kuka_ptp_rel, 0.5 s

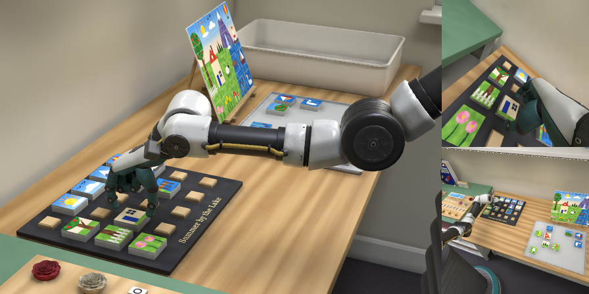R joints 42 -5 49 -13 -54 16, 667 -201 48, 0 0 -100, 99 -16 0, 36, tips 15 12 124, 15 82 126, 6 44 66, -10 42 58, -22 40 53. Torso joints 399. Base. Camera 297 859 686, 17 -89 -42, -98 -20 3

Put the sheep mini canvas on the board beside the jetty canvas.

PTP_REL {A1 -11.79, A2 4.15, A3 21.65, A4 -3.67, A5 -12.12, A6 11.40}
GRIP(36.0)
SET_middle({middle_x 0.0, middle_y -0.1, middle_z 5.0})
SET_ring({ring_x 0.1, ring_y -0.4, ring_z 4.9})
SET_little({little_x 0.0, little_y -0.2, little_z 3.3})
